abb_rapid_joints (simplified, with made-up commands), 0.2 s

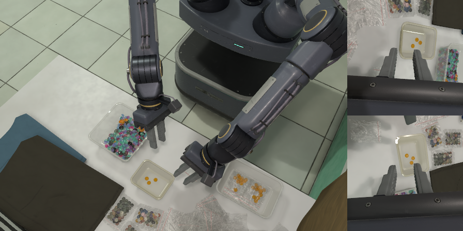R joints -9 65 17 62 -33 40 -54, 665 44 169, 32 32 -89, 95 -8 32, 28. L joints 11 62 11 64 -2 31 -5, 702 154 122, 41 -41 -82, 0 -90 44, 26. Torso joints 113. Camera 961 305 968, -42 -29 -86, -55 83 -1
T_ROB_R: MoveAbsJ [-9.4,65.3,17.4,61.6,-33.4,39.6,-54.2], v10, fine, tool0;
T_ROB_R: g_MoveTo 28.3;
T_ROB_L: MoveAbsJ [11.1,62.1,11.2,63.7,-1.9,31.2,-5.1], v10, fine, tool0;
T_ROB_L: g_MoveTo 26.1;
Set_torso [112.5];

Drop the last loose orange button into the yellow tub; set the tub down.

Stop;
